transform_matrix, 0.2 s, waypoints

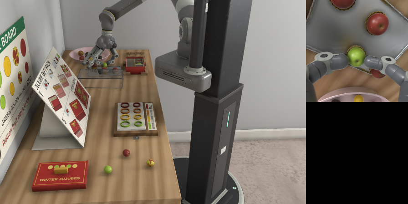R 649 30 34, 4 14 -99, 24 96 14, 24, tips 0 -26 158, 30 113 166, 0 22 160, -30 114 165. Base. Camera -710 1179 738, 57 -67 -47, -75 -66 2
matrix: -0.970 0.239 0.036 0.649 0.242 0.961 0.137 0.030 -0.002 0.142 -0.990 0.034; gripper: 0.024; thumb: 0.000 -0.026 0.158; index: 0.030 0.113 0.166; middle: 0.000 0.022 0.160; ring: -0.030 0.114 0.165
base: 0.000 0.000 0.000

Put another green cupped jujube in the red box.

matrix: -0.970 0.240 0.036 0.649 0.243 0.960 0.137 0.030 -0.001 0.142 -0.990 0.053; gripper: 0.009; thumb: 0.000 -0.022 0.156; index: 0.030 0.105 0.171; middle: 0.000 0.016 0.158; ring: -0.030 0.106 0.170
